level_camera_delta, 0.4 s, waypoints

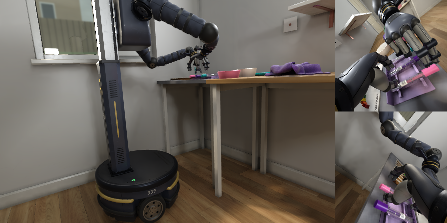R 184 -41 1413, -17 94 30, -55 -34 76, 48, tips 15 15 124, 24 78 125, 6 78 125, -10 40 66, -21 39 59. L 269 -39 1473, 18 96 -23, -58 29 76, 36, tips 16 -22 124, 23 -72 125, 6 -73 124, -10 -40 66, -21 -39 59. Base. Camera 807, -1 17 98, 100 6 0

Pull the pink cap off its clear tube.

R498509521495497502501t500500500i500500500m500500500r500500500l500500500 L481506511500500500505t500503501i500497500m500498501r500500500l500500500 B500500500
